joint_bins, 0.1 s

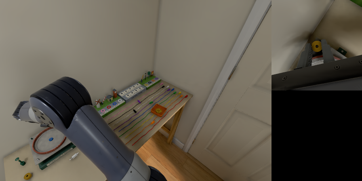R joints -23 42 73 -30 55 77, 617 138 869, 37 -29 -88, -62 -79 0, 23. Torso joints 390. Base. Camera 6 97 1428, 59 -52 -62, -66 -75 0

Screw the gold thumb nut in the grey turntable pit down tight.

127 132 121 129 138 141 32 128 128 128 128
